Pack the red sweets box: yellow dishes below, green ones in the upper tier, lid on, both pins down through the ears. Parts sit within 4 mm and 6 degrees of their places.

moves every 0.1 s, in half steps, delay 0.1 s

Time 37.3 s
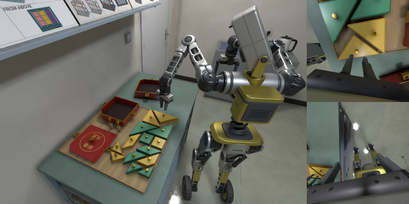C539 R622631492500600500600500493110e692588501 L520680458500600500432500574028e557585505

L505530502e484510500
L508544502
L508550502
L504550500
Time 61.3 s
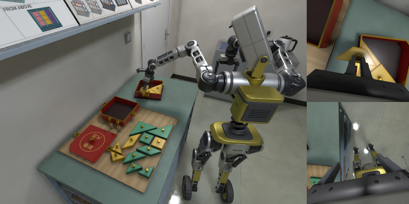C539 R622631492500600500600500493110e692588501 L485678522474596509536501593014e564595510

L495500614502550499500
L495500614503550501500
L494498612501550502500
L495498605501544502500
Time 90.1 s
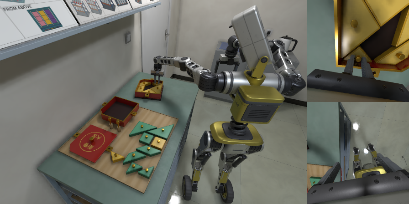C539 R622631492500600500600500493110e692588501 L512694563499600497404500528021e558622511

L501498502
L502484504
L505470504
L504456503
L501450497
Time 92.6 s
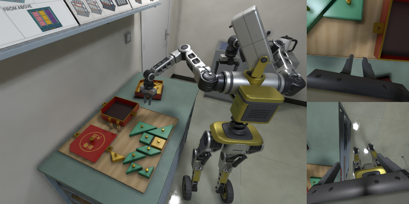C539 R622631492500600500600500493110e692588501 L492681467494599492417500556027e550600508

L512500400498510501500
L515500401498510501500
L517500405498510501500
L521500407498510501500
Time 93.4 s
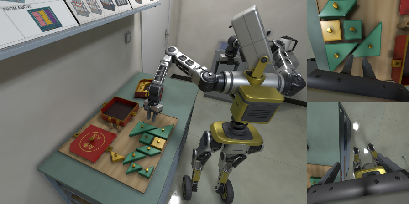C539 R622631492500600500600500493110e692588501 L500681426491599490425500567027e526601494

L529500419498510501500
L529498423496510502500
L528500430498508501500
L525500441498506501500
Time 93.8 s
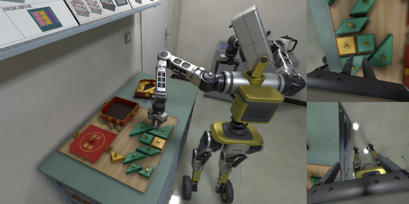C539 R622631492500600500600500493110e692588501 L506681409489599490430500572027e515605482

L519500460498506501500
L513500477
L504500491
hold
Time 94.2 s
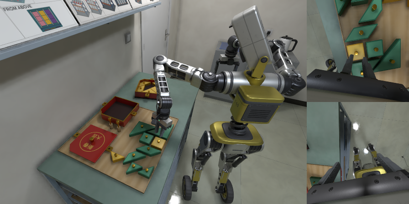C539 R622631492500600500600500493110e692588501 L510681402488599490433500574027e511606476

hold
L500502500
L500512500
L503524501
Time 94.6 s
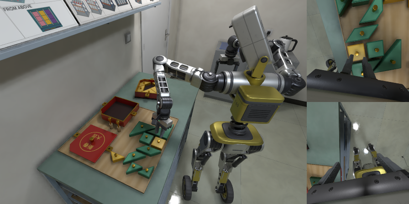C539 R622631492500600500600500493110e692588501 L510682401488599489433500574027e511606476

L504542503
L503552501
L501550502
L500538500
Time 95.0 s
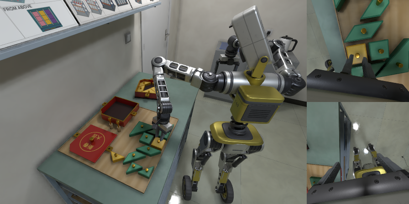C539 R622631492500600500600500493110e692588501 L510692402488599489433500574027e509607473

L500526500
L500518500
hold
L500502500
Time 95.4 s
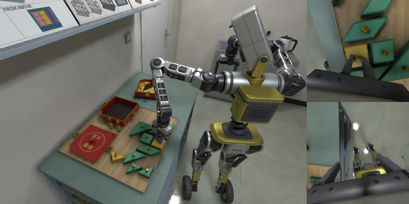C539 R622631492500600500600500493110e692588501 L510696402488599489433500574027e508607471

L500500500
L500500500500500500473
hold
hold
hold
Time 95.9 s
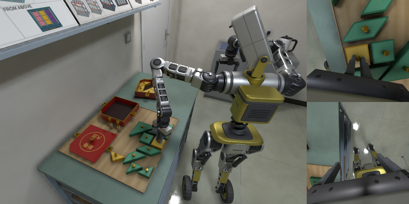C539 R622631492500600500600500493110e692588501 L510696402488599489433500574014e508607471

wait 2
L500482500
L500464500
L500448500
L500442504
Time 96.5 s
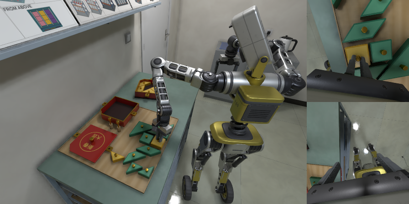C539 R622631492500600500600500493110e692588501 L510691402488599489433500574014e509607474

L495446521500502500500
L488458541500504500500
L480470565500508500500
L477480585500510500500
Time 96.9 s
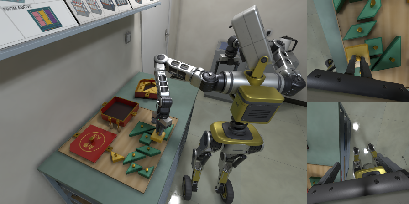C539 R622631492500600500600500493110e692588501 L508680408488599489434500575014e517604484

L476490595500510500500
L478496598502510499500
L478500598502510499500
L477500601500512500500
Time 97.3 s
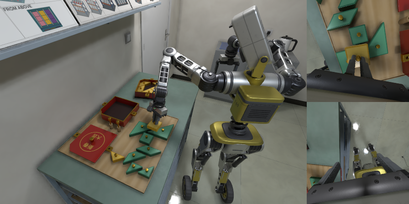C539 R622631492500600500600500493110e692588501 L504678428488599491440500580014e533599499

L478500603500512500500
L480500602500510500500
L482500602500510500500
L483498604501510502500
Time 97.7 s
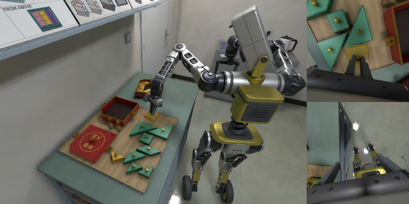C539 R622631492500600500600500493110e692588501 L499679450487599491447501585014e550598507

L485500608503510501500
L486500610502510499500
L488500609500512500500
L489500610500512500500
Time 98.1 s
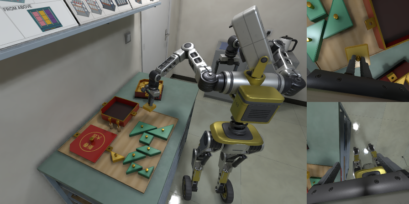C539 R622631492500600500600500493110e692588501 L496679473486599492453500588014e563599511

L491500611502510499500
L493500610502510499500
L496498611501510502500
L499498612501510502500
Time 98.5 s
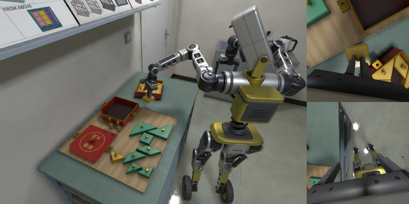C539 R622631492500600500600500493110e692588501 L494679496486599494460500592014e570602512

L499500612500510500500
L500500611502512499500
L503500612502512499500
L506498613501510502500
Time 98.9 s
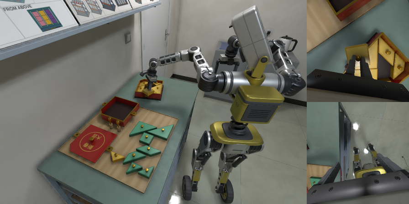C539 R622631492500600500600500493110e692588501 L494679520485599495468500595014e571606513

L509500611501510502500
L511500610502510499500
L511500601502510499500
L509498588502508499500
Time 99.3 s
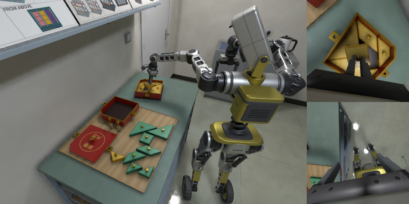C539 R622631492500600500600500493110e692588501 L496679544485599496475501597014e566611513

L508498562503506501500
L504500537
L501500515500502500500
hold
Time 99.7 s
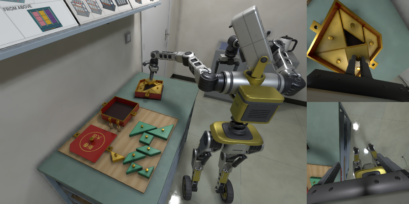C539 R622631492500600500600500493110e692588501 L498679556484599497478500598014e561614512

hold
hold
L507504501501498502500
L512510501500496504500
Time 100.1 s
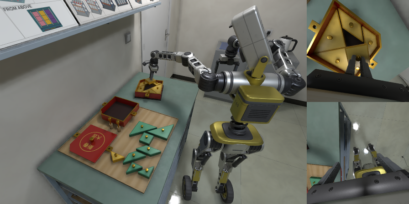C539 R622631492500600500600500493110e692588501 L498679556484599497478500598014e562614512

L512512501500496504500
L504512500
L500518500
L500524500
